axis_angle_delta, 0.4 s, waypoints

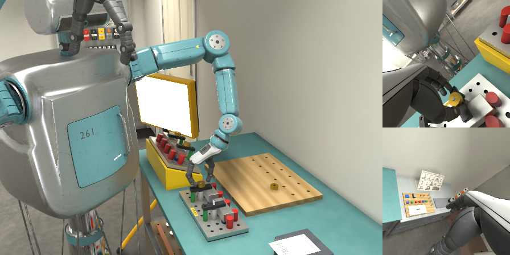R 452 -280 661, 0 0 -100, 100 0 0, 96, tips 15 -12 123, 21 106 124, 4 106 125. L 272 301 102, 1 -1 -100, 61 79 0, 37, tips 16 -20 124, 24 -73 126, 6 -71 125. Base. Camera 896 -704 767, -51 78 -37, 84 54 -2

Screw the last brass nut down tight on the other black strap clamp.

right position: 0.0 0.0 -0.1; rotation: -0.99 0.16 0.03 0.1
left position: 0.5 1.4 5.2; rotation: 0.00 -0.01 1.00 8.5; gripper: 3.8; thumb: -0.1 0.0 0.0; index: 0.0 -0.1 0.0; middle: 0.1 -0.2 0.0
base: 0.0 0.0 0.0
